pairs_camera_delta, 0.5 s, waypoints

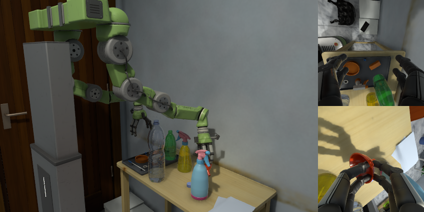R 251 293 1299, 9 99 -15, 21 -16 -96, 0, tips 18 -6 147, 18 9 147, -18 8 146, -18 -8 146. L -115 163 1646, 11 95 30, 75 -28 60, 115, tips 19 66 147, 18 -65 147, -18 -65 147, -18 65 147. Base. Camera 681, -1 -98 -22

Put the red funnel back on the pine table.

R: position x=-2 y=+22 z=+7 rotation rx=+0.0 ry=+0.1 rz=-0.2 thumb thumb_x=+1 thumb_y=+12 thumb_z=-5 index index_x=+0 index_y=-19 index_z=-9 middle middle_x=+0 middle_y=-15 middle_z=-8 ring ring_x=+0 ring_y=+15 ring_z=-7 | L: position x=+0 y=+0 z=+0 grip=+1 index index_x=+0 index_y=-1 index_z=+0 | base forward=+0 left=+0 turn_left=+0.0
